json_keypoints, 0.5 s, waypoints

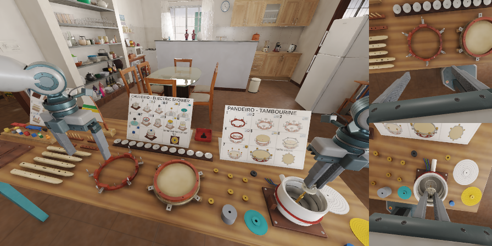R 453 -363 183, 0 0 -100, -6 -100 0, 18. L 419 397 236, 0 0 -100, 0 -100 0, 128. Base. Camera 142 13 583, 82 13 -55, 15 -99 0
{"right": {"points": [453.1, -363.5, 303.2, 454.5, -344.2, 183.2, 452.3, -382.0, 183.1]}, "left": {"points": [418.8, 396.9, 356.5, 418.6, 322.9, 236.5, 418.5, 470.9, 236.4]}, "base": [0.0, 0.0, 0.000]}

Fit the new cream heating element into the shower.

{"right": {"points": [453.9, -363.5, 253.0, 454.8, -353.0, 133.1, 453.6, -373.3, 133.0]}, "left": {"points": [418.9, 397.0, 356.4, 418.9, 322.9, 236.4, 418.8, 470.9, 236.3]}, "base": [-0.1, 0.0, 0.000]}
